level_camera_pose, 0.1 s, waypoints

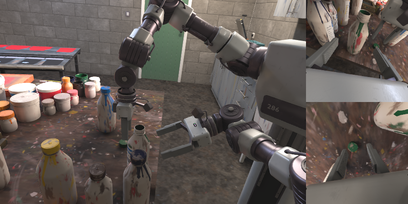R -67 429 593, 2 100 -3, -7 -3 -100, 53. L 59 384 495, -92 39 -10, -11 0 99, 104. Camera 497, 3 44 90, 100 -7 0
R483607398502600497493497400053 L515596374408539490489500599104

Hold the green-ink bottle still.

R481613403500600500513500401053
